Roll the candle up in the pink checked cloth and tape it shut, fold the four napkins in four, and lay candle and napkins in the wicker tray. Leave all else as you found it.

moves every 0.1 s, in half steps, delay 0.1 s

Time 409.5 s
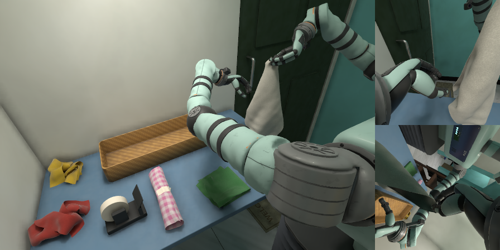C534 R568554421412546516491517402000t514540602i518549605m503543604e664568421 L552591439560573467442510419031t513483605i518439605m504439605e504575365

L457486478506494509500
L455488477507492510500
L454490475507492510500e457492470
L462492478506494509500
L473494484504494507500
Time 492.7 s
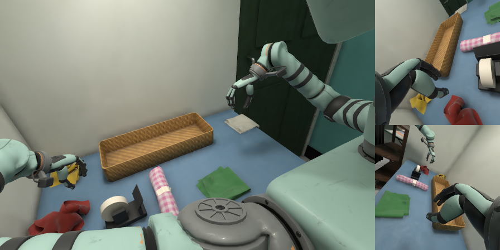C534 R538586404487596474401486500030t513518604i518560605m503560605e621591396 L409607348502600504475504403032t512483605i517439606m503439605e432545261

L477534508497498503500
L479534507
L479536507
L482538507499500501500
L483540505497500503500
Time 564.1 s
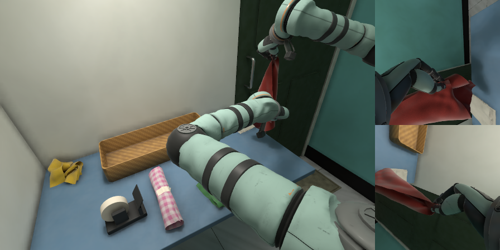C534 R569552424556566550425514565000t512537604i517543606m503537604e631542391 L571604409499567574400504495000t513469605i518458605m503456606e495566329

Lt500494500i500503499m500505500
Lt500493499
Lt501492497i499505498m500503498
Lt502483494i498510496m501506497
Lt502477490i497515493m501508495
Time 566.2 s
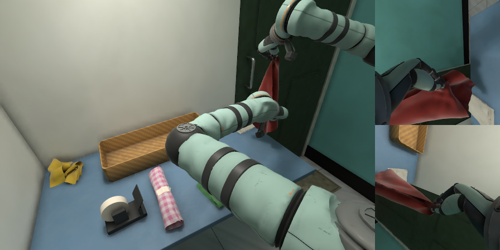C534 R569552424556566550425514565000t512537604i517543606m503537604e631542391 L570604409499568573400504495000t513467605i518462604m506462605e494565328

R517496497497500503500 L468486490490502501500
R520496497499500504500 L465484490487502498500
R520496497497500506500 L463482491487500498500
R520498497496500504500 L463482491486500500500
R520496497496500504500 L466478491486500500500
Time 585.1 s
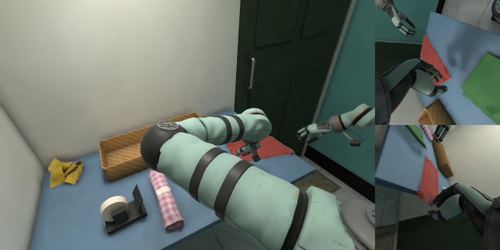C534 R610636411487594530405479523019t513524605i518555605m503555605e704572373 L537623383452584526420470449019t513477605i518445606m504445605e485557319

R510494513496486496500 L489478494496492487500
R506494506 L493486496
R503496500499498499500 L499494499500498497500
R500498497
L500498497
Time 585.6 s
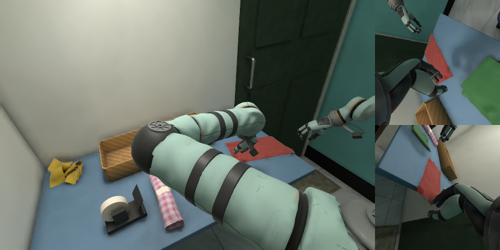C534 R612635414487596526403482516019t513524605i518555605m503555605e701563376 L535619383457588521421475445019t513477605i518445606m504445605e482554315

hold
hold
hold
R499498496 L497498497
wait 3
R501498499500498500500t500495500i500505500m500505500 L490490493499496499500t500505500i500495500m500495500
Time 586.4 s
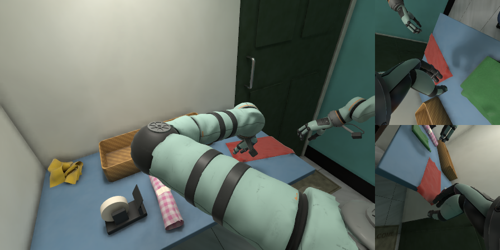C534 R612635413487596526403483516019t513524605i518555605m503555605e701563376 L535619383457588521421475445019t513477605i518445606m504445605e482555315

R504500501500494503500t500489500i500511500m500511500 L476484490499492496500t500508500i500492500m500492500
R506502500501492504500t500485500i500515500m500515500 L463476485499488493500
R507502504503492506500e484468512 L452472482499484493500
R506504509503492509500e466454525 L448468481497482491500
R508504509501490507500e460450525 L447468479496482490500
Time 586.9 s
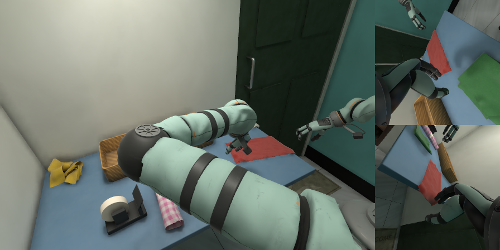C534 R613636414482595526403479510045t512511605i518569605m503569606e699558377 L528615380459590517425478438033t513484605i518438606m504438605e478552308

R508504506500490508500e466462522 L445468481499482490500
R508506503498490510500e474482517 L447470482499480490500
R507506504500490511500e480498514 L449470482497480491500
R504506504500490511500e480502514 L451470484499482490500
R504508504500492511500 L451472484499482490500
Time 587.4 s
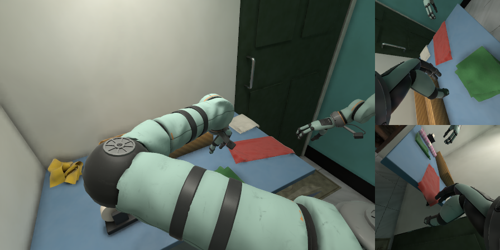C534 R615638417471592524405470501050t512508605i518571605m503571605e692551382 L513607375466594508435483426034t513484604i518437606m504437605e473547295

R504508504500492514500 L449474482499482490500
R501508504500492514500 L451476484500482492500
R500508506500492514500 L452476485500482492500
R500508506498494516500 L452476485500484492500
R500506506500494517500 L454478484500484492500
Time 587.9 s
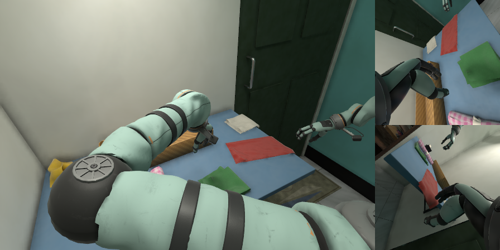C534 R615641419457588521410457493050t512508605i518571605m503571605e689555384 L499601371475597503448488415034t513484604i518437606m504437605e471544283

R500506503500494517500 L455480485500482492500
R500508503498494516500 L456482487500482492500
R497510503500494517500 L456482487500484492500
R493510501498494518500 L456482487500484492500
R489510500498496521500 L459482487502482490500
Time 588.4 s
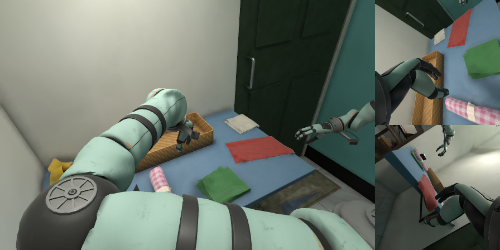C534 R614644420442580516418443489050t512508605i518571605m503571605e687562386 L487596367483599499461493408034t513484604i518437606m504437605e470543275

R484510498497496523500 L459484487502484490500
R480510497498496524500 L461484488502484493500
R477510497498498524500 L459484489502484493500
R476510495497498525500 L462486489503484492500
R473512492495498527500 L462488489503484492500
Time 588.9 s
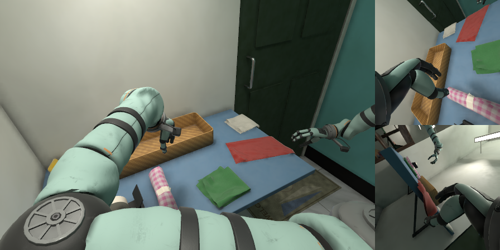C534 R609647420426566512433427487050t513508605i518571605m503571605e682575388 L475592364492600499476497403034t513484604i518437606m504437605e470542269

R473512492495500527500 L465488490502484493500
R473510492497500525500 L469488491502486493500
R477508494498500521500e463546497 L473492492500490494500
R485506496498500516500 L483494494501492496500
R492502497 L492496497
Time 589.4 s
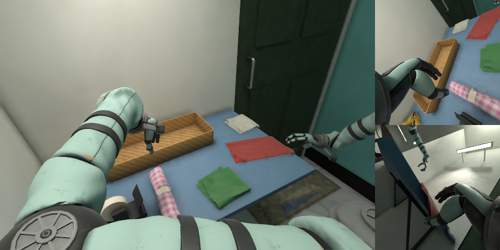C534 R601650419412546508453412490050t513508605i518571605m503571605e674590387 L466590362500600499489499401034t513484604i518437606m504437605e470542266

L500496497
hold
hold
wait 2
R501496499 L503496500
R503496500
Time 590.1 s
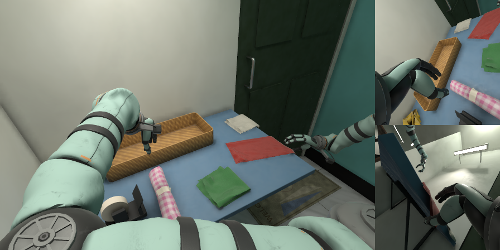C534 R600650418411544508455411490050t513508605i518571605m503571605e672592386 L465589362500600500491500400034t513484604i518437606m504437605e470542266

L503496500
hold
hold
hold
R497496497
R494496497
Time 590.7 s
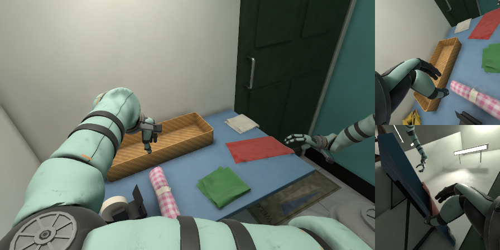C534 R600650419411544508455411490050t513508605i518571605m503571605e672592386 L465589362500600500491500400034t513484604i518437606m504437605e470542266

R490496496
R487494493
R486494491
R486494491
R486494491
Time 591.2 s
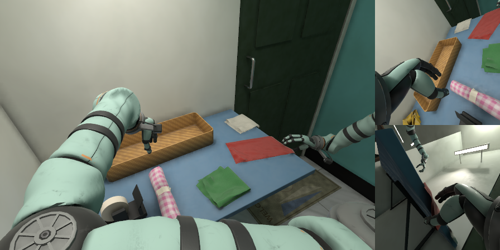C534 R597650417411544508455411490050t513508605i518571605m503571605e671591387 L465589362500600500491500400034t513484604i518437606m504437605e470542266

R486494494
R486492494
R487492493
R489494494
R493494496
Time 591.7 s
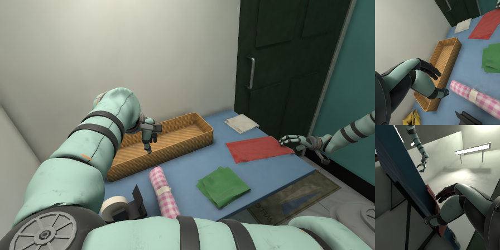C534 R593649416411544508455411490050t513508605i518571605m503571605e671591387 L465589362500600500491500400034t513484604i518437606m504437605e470542266

hold
hold
hold
Rt500505500i500494500m500495500
R503496500
R504494499m500495500
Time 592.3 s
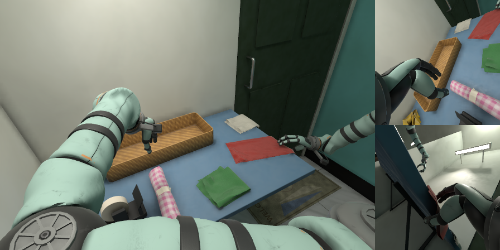C534 R592648416411544508455411490046t513510605i518568605m503569605e670591387 L465589362500600500491500400034t513484604i518437606m504437605e470542266

R504494499t500504500i500495500m500495500
R506494500t500504500i500495500m500495500
R508494500t500504500m500495500
R507494499t500505500i500496500m500495500
R506494500t500505500i500496500m500494500
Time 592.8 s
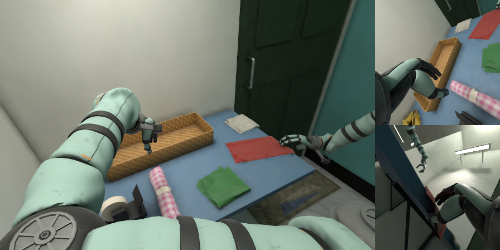C534 R593648416411544508455411490032t513516605i517561605m503561605e671590387 L465589362500600500491500400034t513484604i518437606m504437605e470542266

R507494502t500505500i500496501m500494500
R508496500t500505500i500496501m500494500
R507496499t500506500i500495500m500494500
R507494499t500506500i500493500m500494500
R506494500t500505500i500492500m500494500
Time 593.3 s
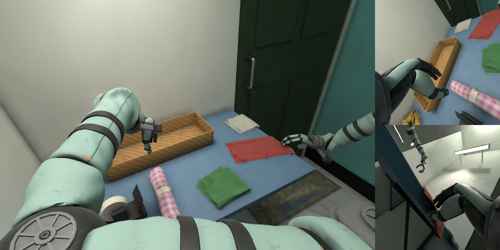C534 R595647416411544508455411490017t513523605i517554606m503552606e672589387 L465589362500600500491500400034t513484604i518437606m504437605e470542266

R506496500t500506500i500493500m500494500
R507496499t500506499i500492499m500494499
R507496499t500506500i500491499m500494500
Rt500506500m500494500
R504498499i500496499m500495500
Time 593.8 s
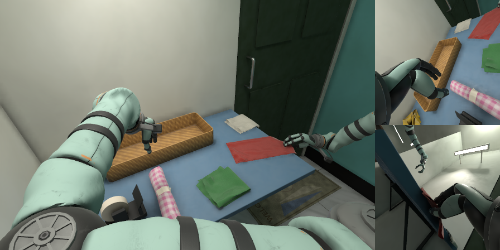C534 R596646416410544508456411490002t513531605i518548607m503544606e673589387 L465589362500600500491500400034t513484604i518437606m504437605e470542266

Rt500506499m500494499
R501500499t500508499
hold
Rt500511496i499491497m501495497
Rt501518493i499485495m502492496
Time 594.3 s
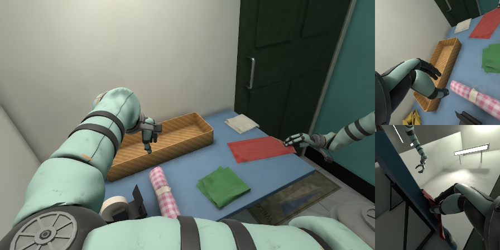C534 R596646417410544508456411490000t513533606i518547607m502541607e673589387 L465589362500600500491500400034t513484604i518437606m504437605e470542266

Rt502524489i498481492m502489494
hold
hold
hold
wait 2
R499488499500500497500
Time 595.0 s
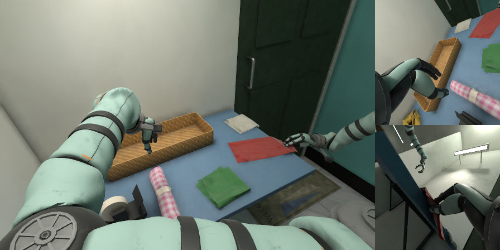C534 R597646417410544508456411490000t514534605i519544606m502538606e673589387 L465589362500600500491500400034t513484604i518437606m504437605e470542266

R496476499501500496500
R494464497502500493500
R496454496503500489500m502493496
R493448496504498487500e513440510
R490446496503498489500e508440509 Le500494506
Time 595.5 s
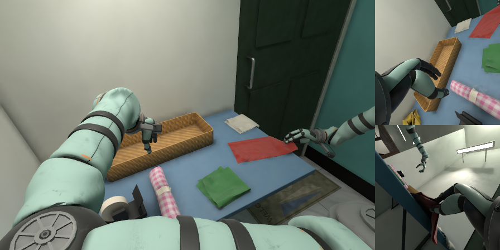C534 R595640416413549509450414489000t514534605i519544606m502538606e677580388 L465589362500600500491500400034t513484604i518437606m504437605e470542266

R490446496502500487500
R489448494503500486500
R487448493504498485500m501492495
R485448493504496485500
R480448491504496485500
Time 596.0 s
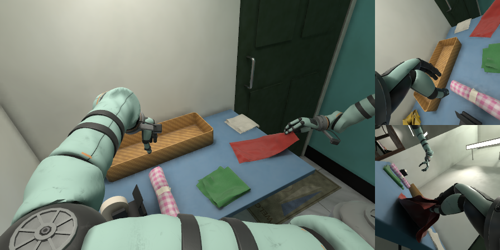C534 R592626415421560510439422486000t514534605i519544606m503539606e681564389 L465589362500600500491500400034t513484604i518437606m504437605e470541266

R479450490504498485500
R479450490504498485500
R479450490504496485500e490450498
R478452488504496485500e483450500
R476452487506496486500
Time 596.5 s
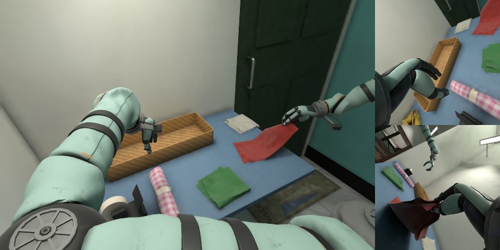C534 R587613413431571511428433481000t514534605i519544606m503538606e682550388 L465589362500600500491500400034t513484604i518437606m504437605e470542266

R476452487507496485500
R475456485506496483500 L503498497
R472456485504496485500
R471456484504496485500
R469456483506496483500
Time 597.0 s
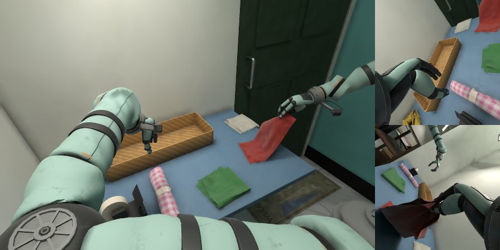C534 R579602410442580513420446475000t514534605i519544606m503538606e677537386 L465589362500600500491500400034t513484604i518437606m504437605e470541266

R469456483507494485500
R468458481506494486500
R468462481507496485500
R468464481506496483500
R468464481506496483500
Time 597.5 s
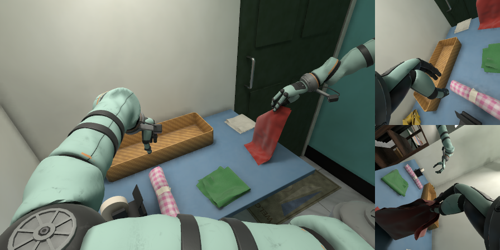C534 R571591405454587516414460468000t514535605i519544606m503538605e667522383 L465589362500600500491500400034t513484604i518437606m504437605e470541266

R465466481507496485500e445454478
R465468478507496485500e445462478
R466468477506496486500e442460472
R466470477506496486500e443462469
R464472474507496485500e441468468
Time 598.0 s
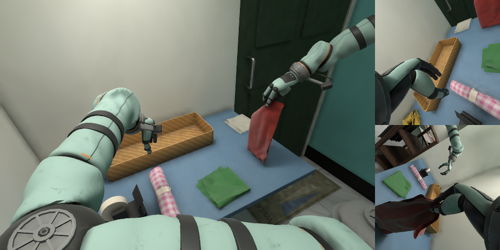C534 R561583400467592520410476463000t514535605i519544606m503538605e651508376 L465589362500600500491500400034t513484604i518437606m504437605e470541266

R462474475507498485500e441472468
R464476474506498486500e443476467
R465476475507496487500e448482469
R472482480506496492500
R482488484503498494500
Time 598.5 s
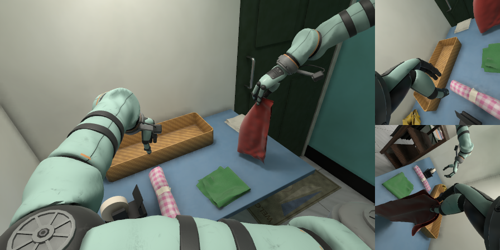C534 R550577394480595525409492459000t514535605i519544606m503538605e636500366 L465590362500600500491500400034t513484604i518437606m504437605e470542266

R494492491
R501496496501500499500
hold
hold
hold
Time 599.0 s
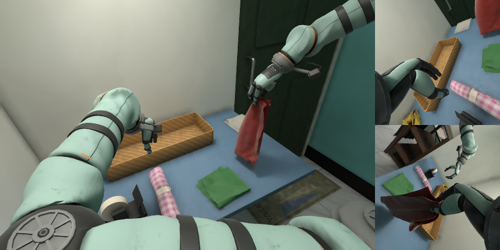C534 R548575392483595526409495458000t514535605i519544606m503538605e632498363 L465589362500600500491500400034t513484604i518437606m504437605e470542266

hold
hold
R506496500
hold
hold
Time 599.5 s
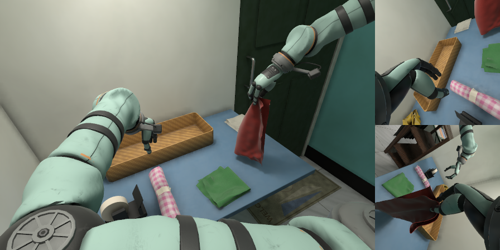C534 R548575392483595526409495458000t514535605i519544606m503538605e633498363 L465589362500600500491500400034t513484604i518437606m504437605e470542266

R503498497
hold
hold
hold
hold
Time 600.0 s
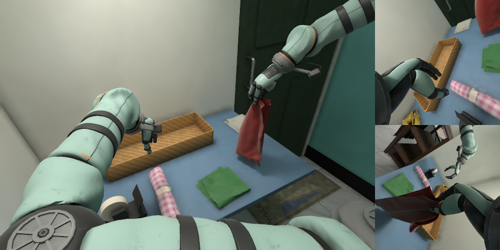C534 R548575392483595526409495458000t514535605i519544606m503538605e633498363 L465589362500600500491500400034t513484604i518437606m504437605e470542266

hold
B501501500
B505508500
B512520500
B518532500
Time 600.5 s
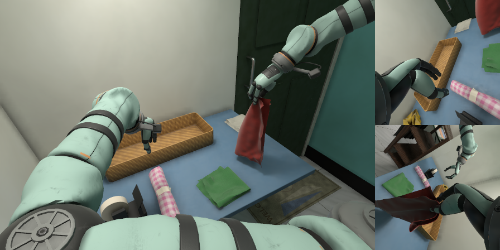C534 R547575392482595526409495458000t514535605i519544606m503538605e631498363 L465589362500600500491500400034t513484604i518437606m504437605e469542266

B524541501
B528547501
B529550501
B528549501
B526544501
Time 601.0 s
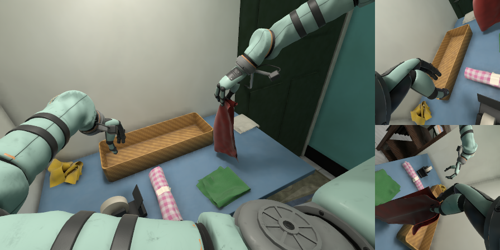C534 R519576395483595526409495458000t514535605i519544606m503538605e604499366 L436590365501600500491500400034t513484604i518437606m504437605e442542269

B521536500
B515525500
B508513500
hold
hold
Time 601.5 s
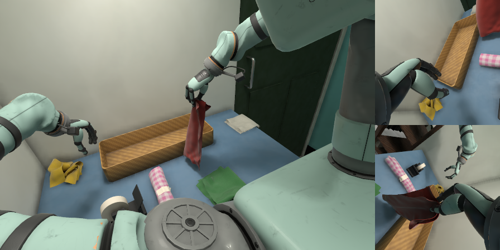C534 R499576396483595526409496458000t514535605i519544606m503538605e586498368 L416590366501600500491500400034t513484604i518437606m504437605e423541270

hold
hold
hold
hold
hold
